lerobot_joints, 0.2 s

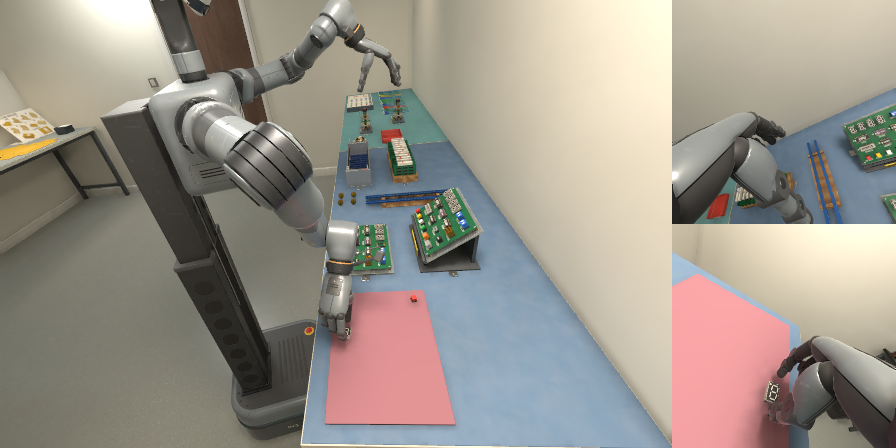R joints 62 85 -121 131 55 -78 -164, 268 -399 889, 0 0 -100, -55 -83 0, 21, tips 17 20 124, 26 73 125, 6 44 75, -13 41 67. L joints 74 60 -45 123 66 -98 71, 552 95 1322, 0 0 -100, -100 0 0, 96, tips 17 13 122, 29 -106 123, 6 -107 125, -18 -107 121. Torso joints 803. Base. Camera 221 -877 1509, 11 82 -56, 97 -22 -12
{"right_j1.pos": 61.9, "right_j2.pos": 84.9, "right_j3.pos": -121.2, "right_j4.pos": 131.4, "right_j5.pos": 55.4, "right_j6.pos": -77.9, "right_j7.pos": -164.0, "right_grip.pos": 22, "right_thumb_x.pos": 16.8, "right_thumb_y.pos": 20.2, "right_thumb_z.pos": 123.6, "right_index_x.pos": 25.9, "right_index_y.pos": 72.7, "right_index_z.pos": 124.8, "right_middle_x.pos": 5.6, "right_middle_y.pos": 43.7, "right_middle_z.pos": 74.6, "right_ring_x.pos": -13.1, "right_ring_y.pos": 40.5, "right_ring_z.pos": 66.5, "left_j1.pos": 73.9, "left_j2.pos": 60.0, "left_j3.pos": -45.2, "left_j4.pos": 122.8, "left_j5.pos": 65.6, "left_j6.pos": -97.9, "left_j7.pos": 71.2, "left_grip.pos": 100, "left_thumb_x.pos": 16.9, "left_thumb_y.pos": 12.7, "left_thumb_z.pos": 122.0, "left_index_x.pos": 29.1, "left_index_y.pos": -106.0, "left_index_z.pos": 123.5, "left_middle_x.pos": 5.6, "left_middle_y.pos": -106.9, "left_middle_z.pos": 124.6, "left_ring_x.pos": -18.0, "left_ring_y.pos": -107.0, "left_ring_z.pos": 121.0, "t1.pos": 802.6, "forward.pos": 0.0, "left.pos": 0.0, "turn_left.pos": 0.0}

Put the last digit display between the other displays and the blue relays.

{"right_j1.pos": 61.8, "right_j2.pos": 84.8, "right_j3.pos": -121.2, "right_j4.pos": 131.3, "right_j5.pos": 55.3, "right_j6.pos": -77.8, "right_j7.pos": -163.8, "right_grip.pos": 23, "right_thumb_x.pos": 16.7, "right_thumb_y.pos": 20.3, "right_thumb_z.pos": 123.3, "right_index_x.pos": 25.2, "right_index_y.pos": 71.8, "right_index_z.pos": 124.8, "right_middle_x.pos": 5.6, "right_middle_y.pos": 43.7, "right_middle_z.pos": 74.5, "right_ring_x.pos": -13.2, "right_ring_y.pos": 40.5, "right_ring_z.pos": 66.0, "left_j1.pos": 73.9, "left_j2.pos": 60.0, "left_j3.pos": -45.3, "left_j4.pos": 122.8, "left_j5.pos": 65.6, "left_j6.pos": -98.0, "left_j7.pos": 71.3, "left_grip.pos": 100, "left_thumb_x.pos": 16.9, "left_thumb_y.pos": 12.7, "left_thumb_z.pos": 122.0, "left_index_x.pos": 29.1, "left_index_y.pos": -106.0, "left_index_z.pos": 123.5, "left_middle_x.pos": 5.6, "left_middle_y.pos": -106.9, "left_middle_z.pos": 124.6, "left_ring_x.pos": -18.0, "left_ring_y.pos": -107.0, "left_ring_z.pos": 121.0, "t1.pos": 802.6, "forward.pos": 0.0, "left.pos": 0.0, "turn_left.pos": 0.0}
